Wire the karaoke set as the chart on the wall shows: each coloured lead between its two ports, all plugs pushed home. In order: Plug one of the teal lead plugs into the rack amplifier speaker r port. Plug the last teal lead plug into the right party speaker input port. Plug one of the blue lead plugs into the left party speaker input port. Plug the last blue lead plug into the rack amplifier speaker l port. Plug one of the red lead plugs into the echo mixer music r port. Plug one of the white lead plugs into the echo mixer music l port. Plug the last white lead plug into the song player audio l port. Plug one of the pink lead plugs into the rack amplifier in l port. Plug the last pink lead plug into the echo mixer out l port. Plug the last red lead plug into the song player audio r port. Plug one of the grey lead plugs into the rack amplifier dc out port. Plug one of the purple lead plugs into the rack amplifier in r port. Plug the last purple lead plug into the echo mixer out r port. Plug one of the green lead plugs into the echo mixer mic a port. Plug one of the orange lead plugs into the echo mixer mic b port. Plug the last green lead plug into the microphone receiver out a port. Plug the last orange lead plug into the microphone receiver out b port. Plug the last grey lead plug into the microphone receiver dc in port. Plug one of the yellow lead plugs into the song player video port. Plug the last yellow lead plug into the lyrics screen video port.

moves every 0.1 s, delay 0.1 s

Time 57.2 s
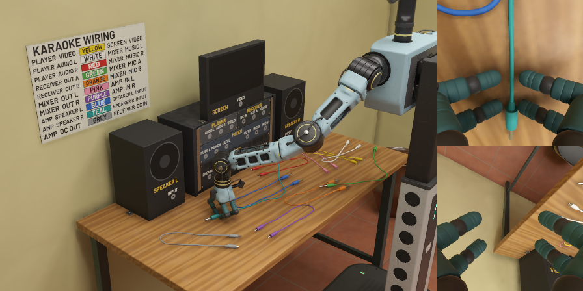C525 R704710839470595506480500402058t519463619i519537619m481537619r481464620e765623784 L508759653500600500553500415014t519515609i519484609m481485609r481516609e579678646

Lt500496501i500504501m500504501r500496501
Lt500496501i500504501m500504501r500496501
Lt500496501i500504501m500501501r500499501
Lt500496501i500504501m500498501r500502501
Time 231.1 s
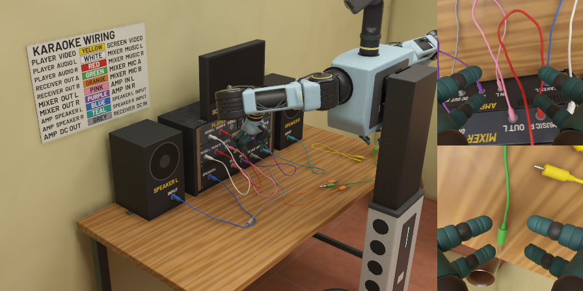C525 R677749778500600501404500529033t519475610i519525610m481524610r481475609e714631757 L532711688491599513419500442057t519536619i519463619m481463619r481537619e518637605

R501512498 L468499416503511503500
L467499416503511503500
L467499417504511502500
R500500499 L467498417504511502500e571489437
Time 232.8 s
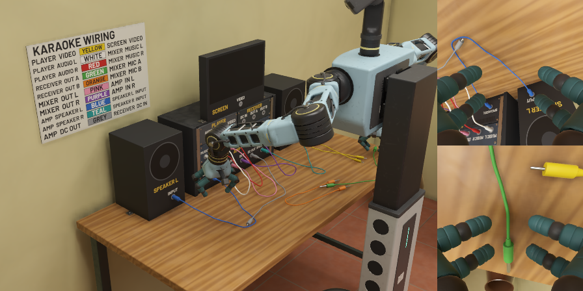C525 R677753777500600500407500536034t519475610i519525610m481525610r481475610e712633759 L501709615491595529405501469057t519536619i519463619m481463619r481537619e565630558

R502506501494501503500
R502509501490501504500t500504500m500495500r500505500
R502512502487501505500t500505500i500495500m500495500r500505500
R502512503489501505500t500505500i500495500m500495500r500505500
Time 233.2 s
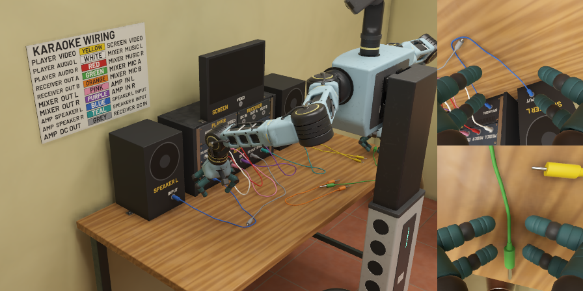C525 R677756777497600491407501537025t519480609i519521609m481520609r481479609e711634761 L501709615491595529405501469057t519536619i519463619m481463619r481537619e565630558

R501512502493500504500t500505500i500495500m500495500r500505500
R501510502t500505500i500495500m500495500r500505500
R500507500499500501500t500505500i500495500m500495500r500505500
R500506500t500505500i500495500m500496501r500504501
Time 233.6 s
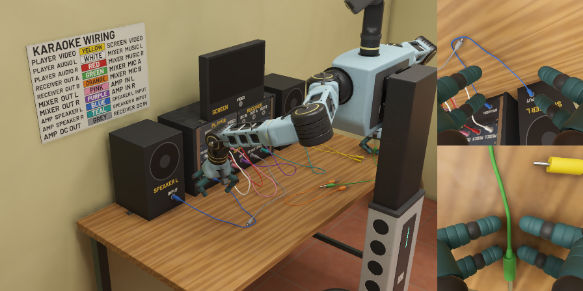C525 R678758777493599485407500538014t519485609i519516609m481515608r481485608e708636763 L501709615491595529405501469057t519536619i519463619m481463619r481537619e565630558

Rt500505500i500495500m500496501r500504501
Rt500505500i500495500m500497502r500503502
Rt500505500i500495500m500497502r500503502
Rt500505500i500495500m500502502r500498502
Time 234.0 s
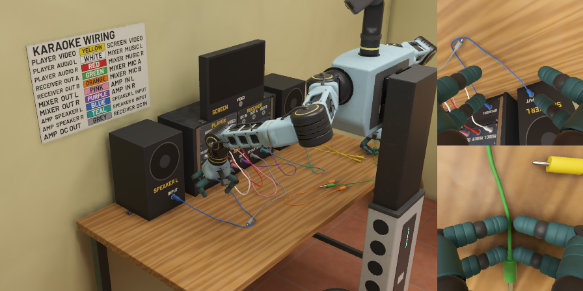C525 R677759778493599485407499538001t519492609i519510609m481510607r481490607e708637763 L501709615491595529405501469057t519536619i519463619m481463619r481537619e565630558

Ri500495500
Rt500505500i500495500
Rt500505500i500495500
Rt500505499i500494499r500497503
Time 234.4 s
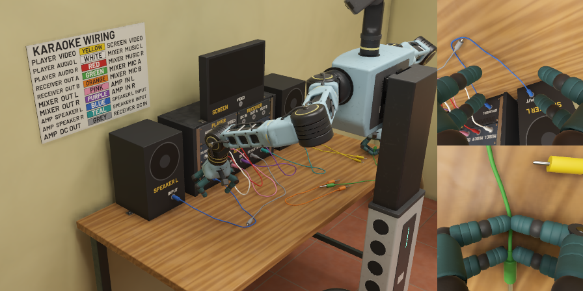C525 R677759777493599485407499538000t519495610i519507611m481510606r481490606e708637763 L501709615491595529405501469057t519536619i519463619m481463619r481537619e565630558

Ri500493498
R501501500t500504496i500494495m500499501r500501501
R501497500t500508493i500488490m500494498r500506498
R501491500t500511489i500484484m500489493r500511493
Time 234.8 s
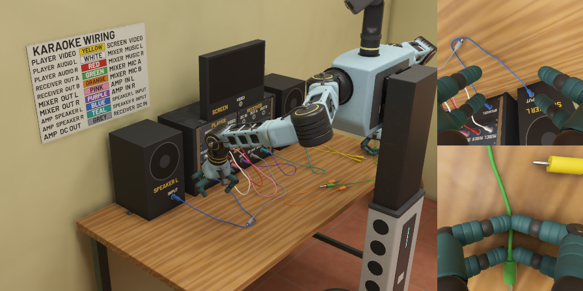C525 R677759778493599485407500538000t519496611i519507611m481510606r481490606e708637763 L501709615491595529405501469057t519536619i519463619m481463619r481537619e565631558

R501484499t500512489i500483484m500488492r500512492
R500482499
R500487499
hold
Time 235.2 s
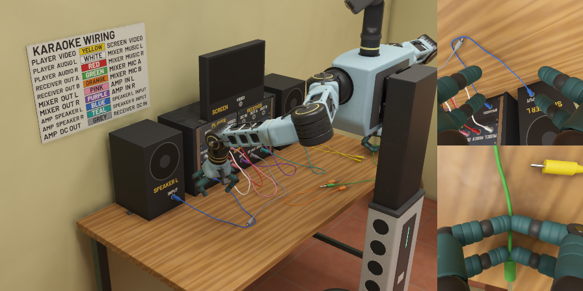C525 R678754777493599485407499538000t519496610i519507611m481508606r481492606e711634761 L501709615491595529405501469057t519536619i519463619m481463619r481537619e565630558

hold
hold
hold
R500491500
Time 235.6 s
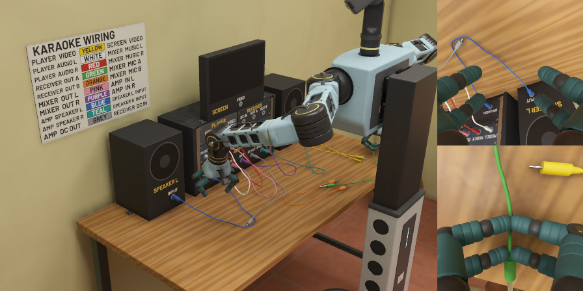C525 R678753778493599484407500538000t519496610i519507611m481508607r481492606e711634761 L501709615491595529405501469057t519536619i519463619m481463619r481537619e565630558

R499480500
R495461504500498500500
R488445509500494500500e521484476
R481433517502489500500i500483484
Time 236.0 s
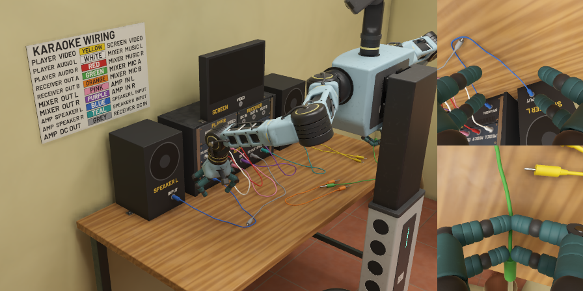C525 R677745778493599484407500537000t519496610i519507611m481508607r481492606e714631758 L501709615491595529405501469057t519536619i519463619m481463619r481537619e565630558

R475428523502485499500
R470427527503483499500
R466428527503482499500
R457432520503481499500
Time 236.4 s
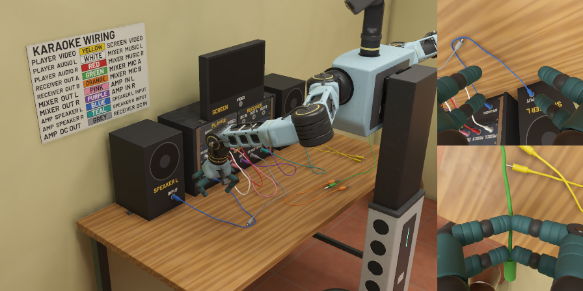C525 R667719787497599487402499519000t519496610i519506611m481508607r481492606e719626751 L501709615491595529405501469057t519536619i519463619m481463619r481537619e565631558

R448440509503481499500
R439458491503481499500
R433476474503481500500
R430492462503480500500
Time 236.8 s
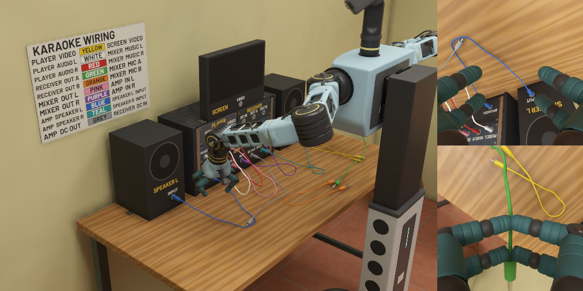C525 R651704788500600490400500500000t519496610i519506611m481508607r481492606e716628755 L501709615491595529405500469057t519536619i519463619m481463619r481537619e565631558

R429500456503480501500
R430505453503481501500
R431506452503481502500e444520535
R431507451503481502500e436520532
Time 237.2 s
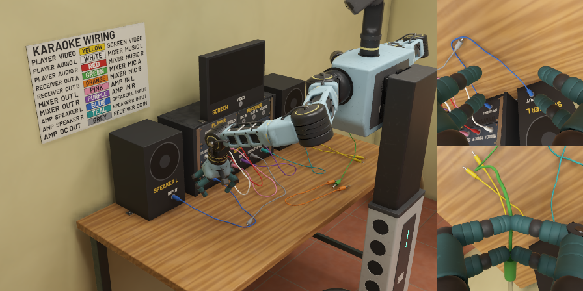C525 R628704774502600494403501478000t519496610i519506611m481508607r481492606e703634767 L501709615491595529405501469057t519536619i519463619m481463619r481537619e565631558

R431506452503481502500e429519528
R431506452503481502500e423518522
R431506452503481503500
R431506452503481503500
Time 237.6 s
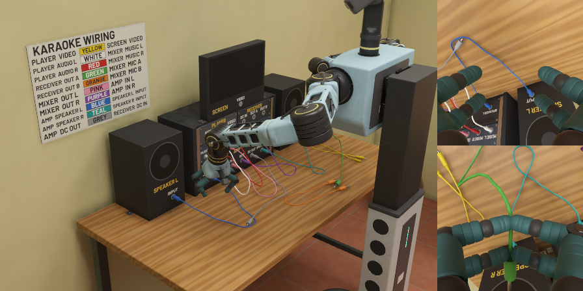C525 R604707759502600498410501457000t519496610i519506611m481508607r481492606e681640777 L501709615491595529405501469057t519536619i519463619m481463619r481537619e564630558

R431507452503481503500
R430509454503481503500
R431514458502482504500
R436526470502483504500
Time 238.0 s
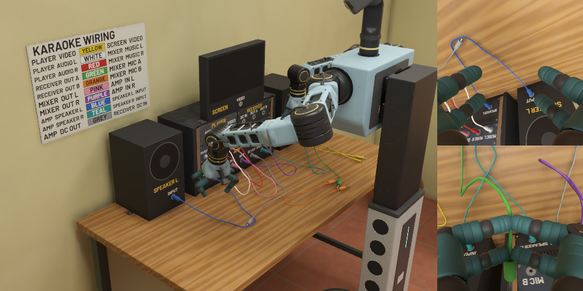C525 R578710742500600502423501437000t519496610i519506611m481508607r481492606e646647776 L501709615491595529405501469057t519536619i519463619m481463619r481537619e565630558

R445537483502485504500
R462538497502490503500e467513481
R477532504501494502500
R490520506
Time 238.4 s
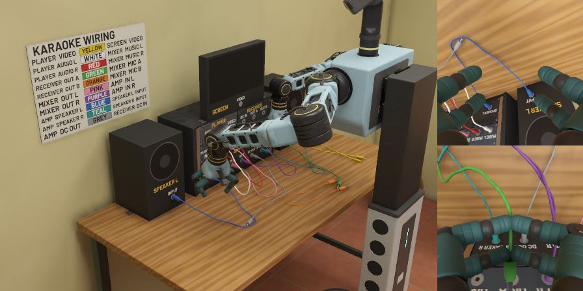C525 R563721739498600503432501427000t519496610i519506611m481508607r481492606e632652769 L501709615491595529405501469057t519536619i519463619m481463619r481537619e565630558

hold
hold
hold
hold
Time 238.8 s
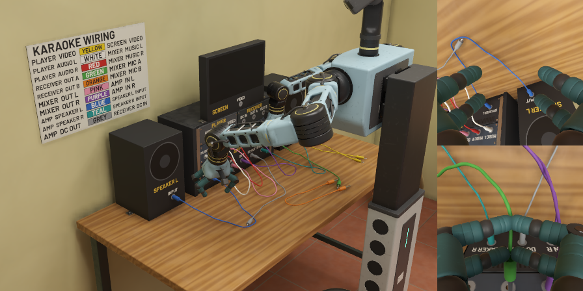C525 R561724740497600503432500426000t519496610i519506611m481508607r481492606e632653769 L501709615491595529405501469057t519536619i519463619m481463619r481537619e565630558

R501500501500500501500
hold
R502501501
R501503502
R501505503
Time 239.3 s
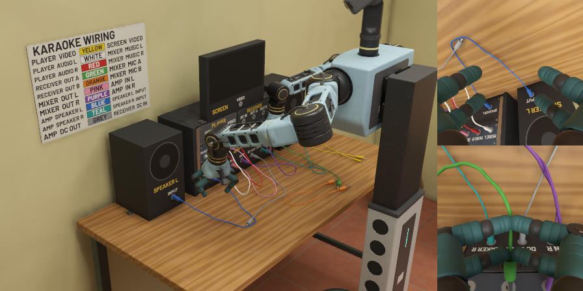C525 R561724740496600503433500426000t519496610i519506611m481508607r481492606e632653769 L501709615491595529405501469057t519536619i519463619m481463619r481537619e565630558

R500505504
R500506504
R499505504
R498503504
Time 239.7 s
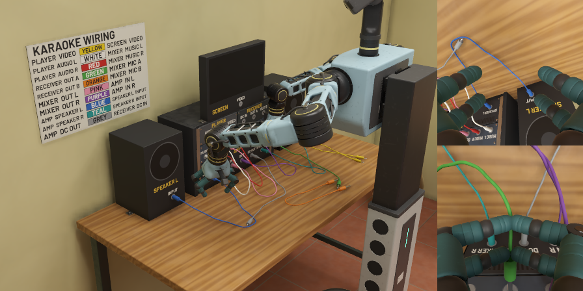C525 R561726741496600503432500426000t519496610i519506611m481508607r481492606e632654769 L501709615491595529405501469057t519536619i519463619m481463619r481537619e565630558

R497500504
R498497503
R499494503
R500493502
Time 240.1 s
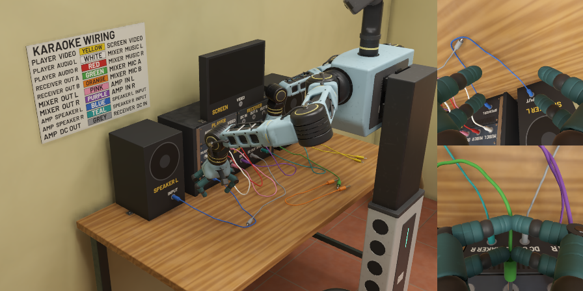C525 R560726742496600503432500426000t519496610i519506611m481508607r481492606e632654768 L501709615491595529405501469057t519536619i519463619m481463619r481537619e565630558

R500492502
R499493502
R497495503
R496498504
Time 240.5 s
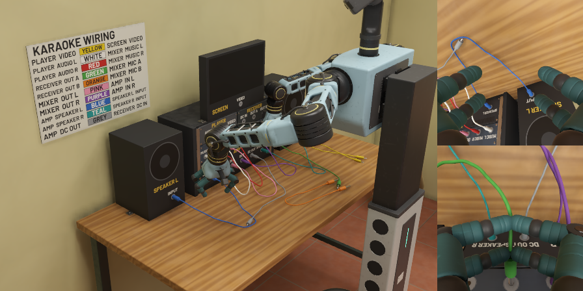C525 R559724743496600503433500426000t519496610i519506611m481508607r481492606e631653768 L501709615491595529405501469057t519536619i519463619m481463619r481537619e565630558

R496499505
R496499506t500510491i500485487m500491493r500508494
R495499506t500509493i500488490m500494496r500505496
R494499507t500507495i500491493m500497498r500502498
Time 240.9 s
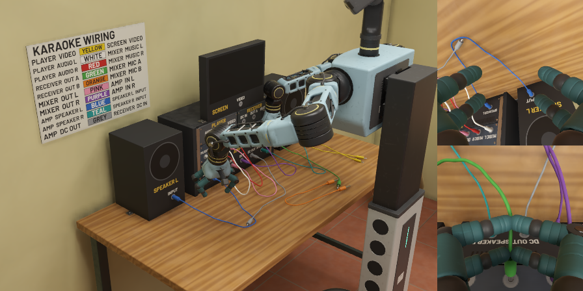C525 R558724744496600503433500426000t519496610i519506611m481508607r481492606e631653768 L501709615491595529405501469057t519536619i519463619m481463619r481537619e565630558

R494500507t500505497i500494495m500499500r500500501
R495500507
R494499508i500493495m500499500r500501500
R493500509
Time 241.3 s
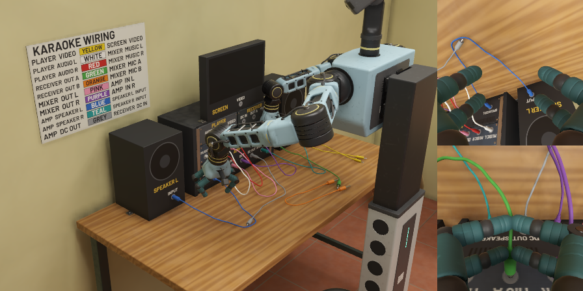C525 R557724745496600503433500426000t519496610i519507611m481509607r481491607e630653767 L501709614491595529405501469057t519536619i519463619m481463619r481537619e565630558

R492500510500500500500t500505496m500499499
R491500511i500492495m500498499r500502499
R492501509t500506496i500491494m500497498r500503498
R493500508
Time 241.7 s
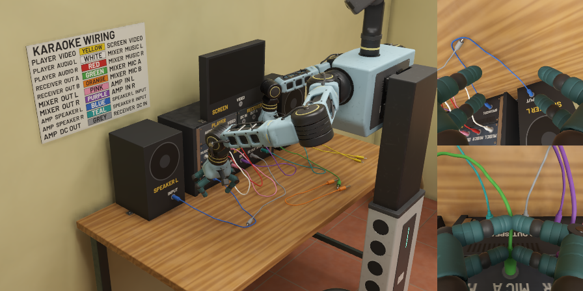C525 R555724747496600504433500426000t519496610i519507611m481509607r481491607e629653767 L501709615491595529405501469057t519536619i519463619m481463619r481537619e565630558

R495500507t500506495i500490493m500496498r500504498
Rt500507495i500489492m500495497r500504497
R497501505t500507494r500505496 L499500502500500500500
R499501503i500488491m500494496r500506496
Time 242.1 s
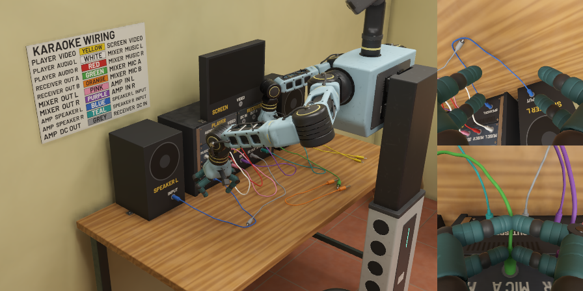C525 R554724747496600504433500426000t519497610i519507611m481509607r481491607e628653766 L502709614491595529405500469057t519536619i519463619m481463619r481537619e565630558

R501501502t500508494
R502501501t500506495i500490492m500496497r500504497
Rt500504497i500493496m500499500r500501500
R502501501i500493495
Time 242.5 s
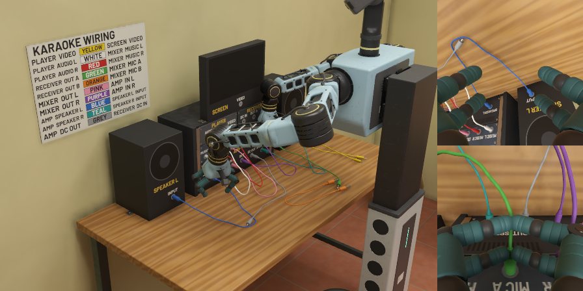C525 R555724747495600504433500426000t519497610i519507611m481508607r481491607e629653767 L501709615491595529405501469057t519536619i519463619m481463619r481537619e565630558

hold
Rm500499499
hold
R501501501500500500500
hold
Rt500502497i500495496m500501500r500499500
Rt500493499i500504498m500506501r500493501
Rt500483500i500515499m500513502r500486502
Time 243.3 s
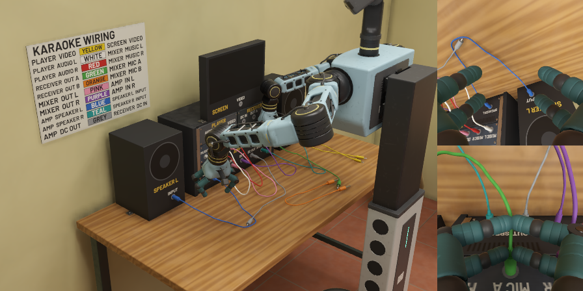C525 R555724747496600504433500426000t519496610i519507611m481510607r481490607e629653767 L501709615491595529405501469057t519536619i519463619m481463619r481537619e565630558

R501500501t500480500i500518499m500515502r500485502
R503496499i500515500m500512502
R507490495i500508500r500494501
R516479489500505500500
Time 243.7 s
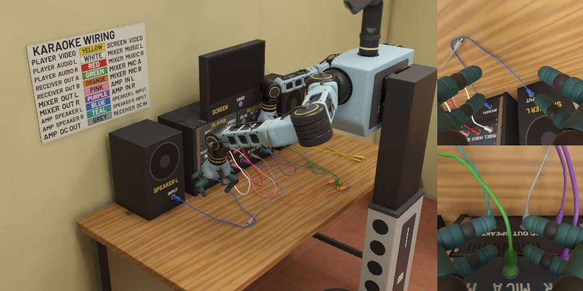C525 R555724747496600504433500426029t519477610i519522610m481523609r481477609e629653767 L501709615491595529405501469057t519536619i519463619m481463619r481537619e565630558

R527467481499513500500m500501500e513487512
R538459476499526500500
R549457473498541499500
R556460474498553498500
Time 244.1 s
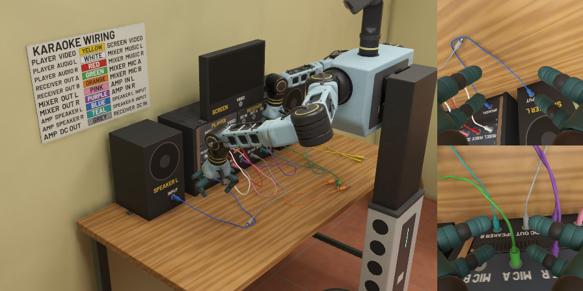C525 R563713741496600504421499439034t519475610i519525610m481525610r481475610e636648772 L501709615491595529405501469057t519536619i519463619m481463619r481537619e565630558

R561466476498559498500
R562481481498561498500
R561503488497562499500e541507509
R554528496497562499500
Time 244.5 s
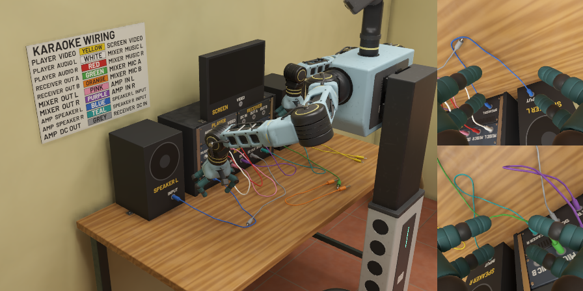C525 R580703734498600504400499491034t519475610i519525610m481525610r481475610e644648775 L501709615491595529405501469057t519536619i519463619m481463619r481537619e565630558

R544550504497562499500
R534562510498559500500
R528566512498554500500
R524559511499541501500
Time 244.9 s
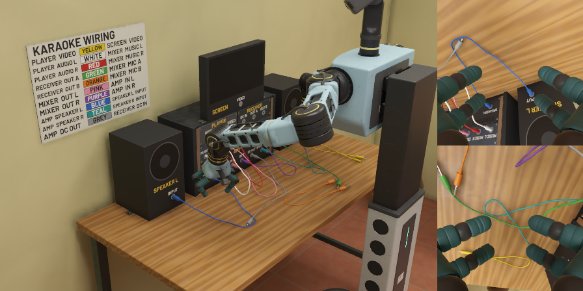C525 R595716734500600501419500558034t519475610i519525610m481525610r481475610e658654776 L501709615491595529405501469057t519536619i519463619m481463619r481537619e565630558

R520545508499525501500
R514529505500512501500
hold
R504506501
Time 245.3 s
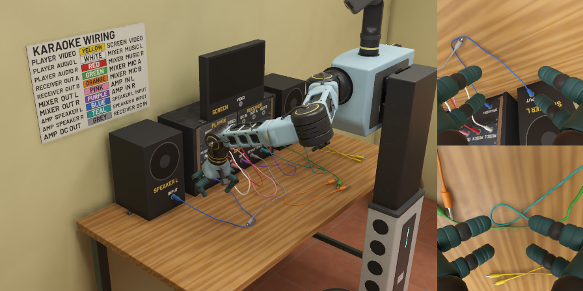C525 R602733737500600500446500584034t519475610i519525610m481525610r481475610e667660773 L501709615491595529405501469057t519536619i519463619m481463619r481537619e565630558

hold
hold
hold
B499501500
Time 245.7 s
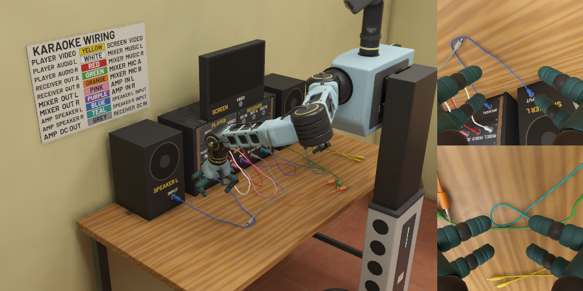C525 R602734737500600500446500584034t519475610i519525610m481525610r481475610e667661773 L501709615491595529405501469057t519536619i519463619m481463619r481537619e565630558

B494508500
B485519500
B477530500
B472536499
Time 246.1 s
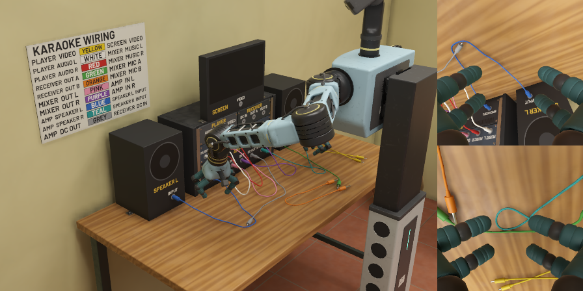C525 R602735729500600499446500584034t519475610i519525610m481525610r481475610e666660764 L501708607491595528405500469057t519536619i519463619m481463619r481537619e565630549

B473536499
B478529500
B488516500
hold
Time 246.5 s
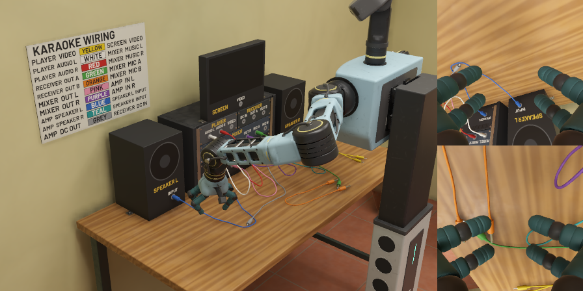C525 R600734711500600501446499584034t519475610i519525610m481525610r481475610e665661750 L499709589491595530405501469057t519536619i519463619m481463619r481537619e563630535

hold
hold
hold
hold
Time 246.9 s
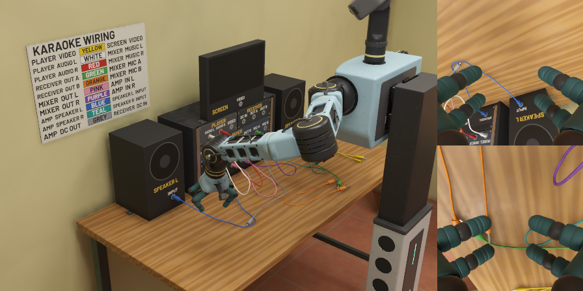C525 R600735714500600499446500584034t519475610i519525610m481525610r481475610e665661749 L499709592491595529405500469057t519536619i519463619m481463619r481537619e562630534

hold
hold
hold
hold
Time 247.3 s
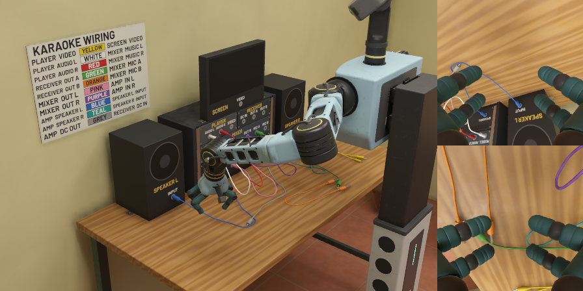C525 R600734712500600500446500584034t519475610i519525610m481525610r481475610e665661749 L499709590491595529405501469057t519536619i519463619m481463619r481537619e563630534

hold
hold
R508518492
R516536486
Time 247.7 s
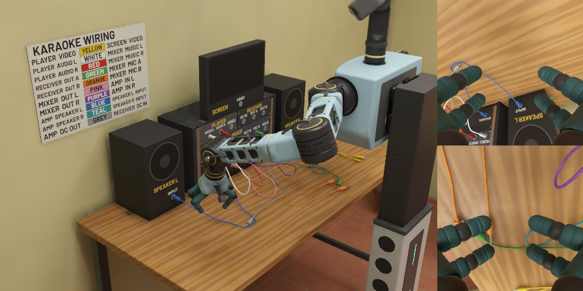C525 R600735712500600500446500584034t519475610i519525610m481525610r481475610e665661749 L499709591491595529405501469057t519536619i519463619m481463619r481537619e563630534

R522550481
R523552481
R517538485
hold
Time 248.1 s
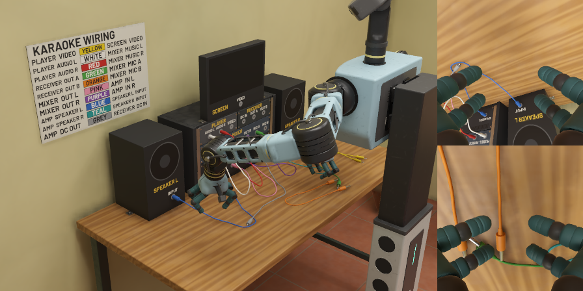C525 R607751707500600500446500584034t519475610i519525610m481525610r481475610e666668745 L499709591491595529405501469057t519536619i519463619m481463619r481537619e562630534

hold
hold
R502500500
hold
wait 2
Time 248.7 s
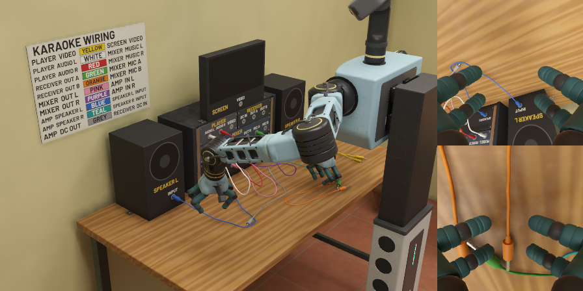C525 R607753706500600500446500584034t519475610i519525610m481525610r481475610e667669744 L499709591491595529405501469057t519536619i519463619m481463619r481537619e562630534

hold
R502500500
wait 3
R501504500500501500500t500504499i500496499m500496499r500504499
R501508500
R501512499500502500500t500505499i500496499m500495499
R501514499500502501500t500505500i500495500m500495500r500505500
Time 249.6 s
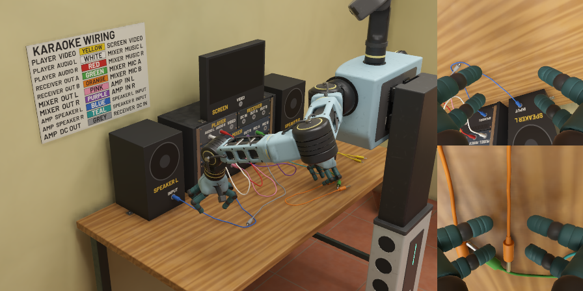C525 R608754706500600500447500585030t519477609i519523609m481523609r481477609e667669744 L499709591491595529405501469057t519536619i519463619m481463619r481537619e562630534

R500514499t500505500i500495500m500495500r500505500
R500512500t500505500i500495500m500495500r500505500
R501509500t500505500i500495500m500495500r500505500e496501499
R501506500t500505500i500495500m500495500r500505500
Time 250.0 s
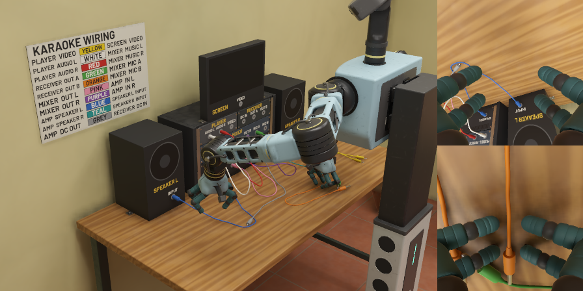C525 R607759705499600500448500585019t519483609i519518609m481518609r481482609e666671743 L499709591491595529405501469057t519536619i519463619m481463619r481537619e562630534

Rt500504501i500495501m500496501r500504501
Rt500504501i500496501m500496501r500504501
Rt500504501i500496501m500496501r500504501
Rt500504501i500496501m500496501r500504501
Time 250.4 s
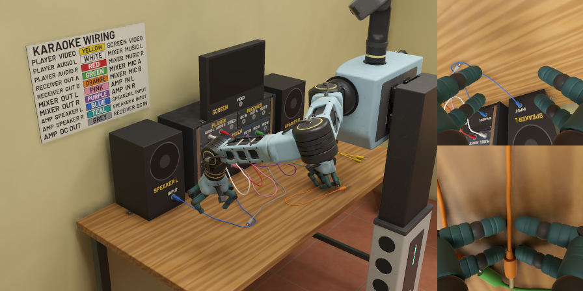C525 R607759705499600500448500585007t519489608i519512608m481512608r481487608e665671743 L499709590491595529405501469057t519536619i519463619m481463619r481537619e562630534

Rt500504501i500496501m500496501r500504501
Rt500504501i500496501m500501501r500499501
Rt500504501i500496501m500502501r500498501
Rt500501501i500498501
Rt500503497i500495496m500494497r500506497
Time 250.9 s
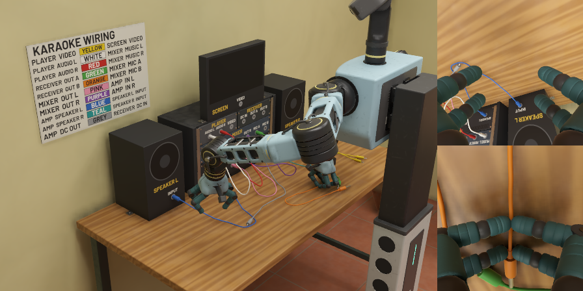C525 R607759705499600500448499585000t519494609i519508609m481510608r481489608e665671743 L499709590491595529405501469057t519536619i519463619m481463619r481537619e562630534

Rt500506495i500489492m500488493r500512493
R502501501t500509492i500485488m500485489r500515489
R502495501i500486489
R502487501
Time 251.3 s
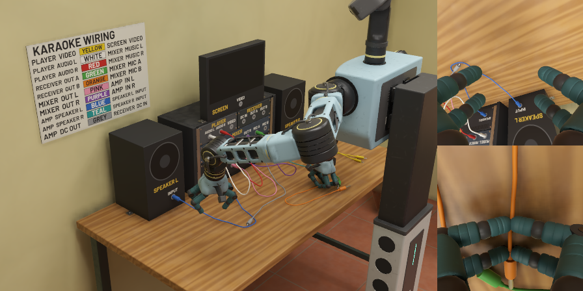C525 R607759705499600500448500585000t519495608i519507608m481508607r481492607e665671743 L499709591491595529405501469057t519536619i519463619m481463619r481537619e562630534

R500478502500499500500t500507495i500488491m500489492r500511492
R494465508500491500500t500505497i500493495m500493495r500507495
R486454516500481499500t500504498i500494496m500494496r500506496
R477449527501466499500t500505497i500492495m500492495r500508495
